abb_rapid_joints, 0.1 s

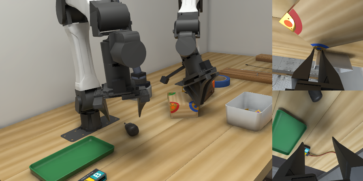R joints -17 -9 114 70 89 25, 267 -342 114, 8 0 -100, 67 74 5, 75. L joints 60 23 92 47 114 52, 304 -42 56, 49 -3 -87, 6 100 0, 17. Camera 757 -789 407, -66 67 -33, 73 68 -7
T_ROB_R: MoveAbsJ [-17.4,-9.1,114.1,70.4,88.8,24.8], vmax, fine, tool0;
T_ROB_R: g_MoveTo 75.0;
T_ROB_L: MoveAbsJ [59.6,23.1,92.4,46.9,113.9,52.3], vmax, fine, tool0;
T_ROB_L: g_MoveTo 17.5;

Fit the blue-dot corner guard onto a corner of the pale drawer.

T_ROB_L: MoveAbsJ [60.1,22.2,94.0,46.8,114.2,53.2], vmax, fine, tool0;
